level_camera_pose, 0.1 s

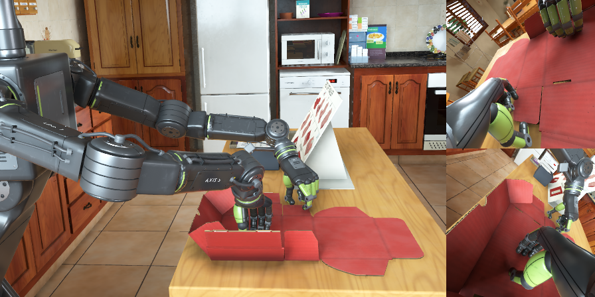R 34 501 1047, 0 100 0, 20 0 98, 31, tips 18 21 124, 21 67 124, 5 69 125, -12 72 122, -28 74 109. L 181 517 1244, 6 99 -11, -44 13 89, 30, tips 15 -16 107, 16 -77 108, 6 -44 75, -10 -40 66, -21 -39 60. Base. Camera 518, -1 27 96, 100 4 0
R509625512500600500520500598031t500500500i500500500m500500500r500500500l500500500 L545629561506599489456513589030t500500500i500500500m500500500r500500500l500500500 B500500500

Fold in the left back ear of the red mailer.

R508630511500600501519499598029t498505500i500503501m500502501r500500499 L545630560506599488456513589029t503499500r500500501
